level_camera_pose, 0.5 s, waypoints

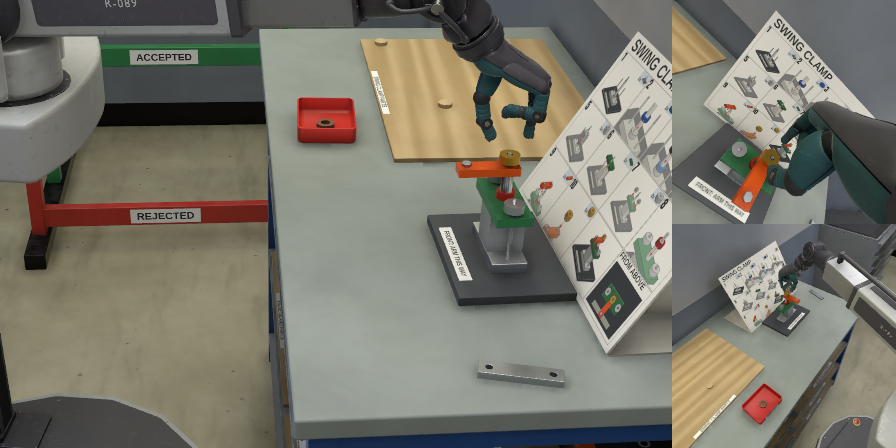R 246 599 1286, 0 100 -1, 98 1 18, 19, tips 15 22 122, 15 74 123, 6 37 87, -8 32 78, -18 32 71. Camera 1661, 1 50 86, 100 -3 0
R561650572500600499598501518019t500500500i500500500m500500500r500500500l500500500

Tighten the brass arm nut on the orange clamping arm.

R562651570500600500585500553019l500500501
